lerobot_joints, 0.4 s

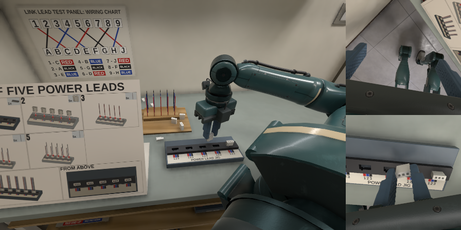R joints 98 100 -85 133 97 -100 51, 275 -394 77, 1 -1 -100, -30 -95 0, 23. L joints 140 38 -120 85 -53 98 -141, 461 233 270, 0 0 -100, 0 -100 0, 110. Torso joints 258. Base. Head -43 35. Camera 94 -60 403, 60 -55 -58, -68 -73 0
{"right_j1.pos": 97.7, "right_j2.pos": 99.9, "right_j3.pos": -85.0, "right_j4.pos": 132.6, "right_j5.pos": 97.1, "right_j6.pos": -99.9, "right_j7.pos": 50.9, "right_grip.pos": 21, "left_j1.pos": 139.9, "left_j2.pos": 38.1, "left_j3.pos": -119.6, "left_j4.pos": 84.7, "left_j5.pos": -53.3, "left_j6.pos": 98.5, "left_j7.pos": -140.8, "left_grip.pos": 100, "t1.pos": 257.9, "forward.pos": 0.0, "left.pos": 0.0, "turn_left.pos": 0.0, "pan.pos": -42.7, "tilt.pos": 35.1}

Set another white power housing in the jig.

{"right_j1.pos": 95.7, "right_j2.pos": 105.8, "right_j3.pos": -84.5, "right_j4.pos": 135.5, "right_j5.pos": 96.8, "right_j6.pos": -98.8, "right_j7.pos": 66.1, "right_grip.pos": 0, "left_j1.pos": 139.9, "left_j2.pos": 38.1, "left_j3.pos": -119.6, "left_j4.pos": 84.7, "left_j5.pos": -53.3, "left_j6.pos": 98.4, "left_j7.pos": -140.8, "left_grip.pos": 100, "t1.pos": 258.0, "forward.pos": 0.0, "left.pos": 0.0, "turn_left.pos": 0.0, "pan.pos": -42.7, "tilt.pos": 35.1}
